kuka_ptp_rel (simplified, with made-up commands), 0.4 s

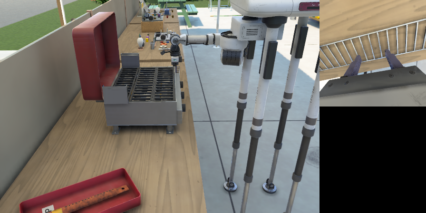R joints 107 88 -89 112 -92 91 6, 529 -365 38, 1 -1 -100, -3 -100 1, 69. Torso joints 583. Base. Camera 553 1380 674, 4 -89 -45, -100 -3 -3

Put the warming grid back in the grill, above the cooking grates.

PTP_REL {A1 0.18, A2 -1.39, A3 -2.34, A4 -0.25, A5 -2.14, A6 -1.67, A7 -0.31}
